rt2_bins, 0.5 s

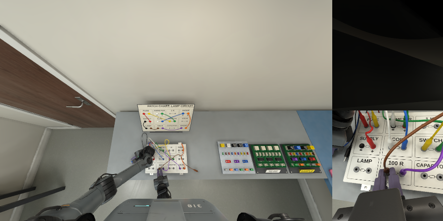R 94 50 66, 66 18 -73, 26 -97 0, 10. L 163 268 18, -32 69 -65, -91 -42 0, 20. Base. Head 0 69. Camera 216 0 1017, 36 0 -93, 0 -100 0

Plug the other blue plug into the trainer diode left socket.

0 130 129 130 127 127 128 187 128 128 128 128 129 128 255 128 128 128 128 128
